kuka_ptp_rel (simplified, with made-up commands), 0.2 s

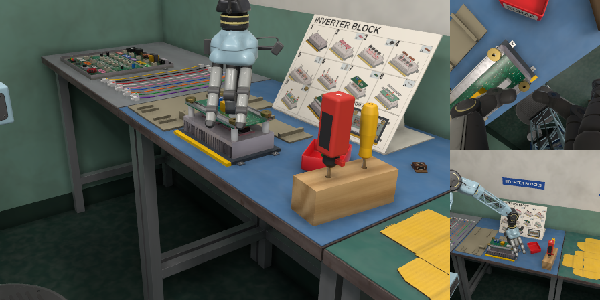R joints 4 36 -41 108 31 48 77, 572 -360 117, 0 0 -100, -75 -67 0, 27, tips 0 -27 158, 30 125 157, 0 23 160, -30 125 157. Torso joints 461. Base. Camera -87 -1140 457, 58 71 -40, 78 -63 0

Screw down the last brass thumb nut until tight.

PTP_REL {A1 3.18, A2 -1.41, A3 4.41, A4 -0.07, A5 -3.68, A6 -1.17, A7 -15.22}
GRIP(26.3)
SET_thumb({thumb_x 0.0, thumb_y 0.7, thumb_z -0.1})
SET_index({index_x 0.0, index_y 1.0, index_z 0.0})
SET_middle({middle_x 0.0, middle_y 1.4, middle_z 0.9})
SET_ring({ring_x 0.0, ring_y 0.0, ring_z -1.0})
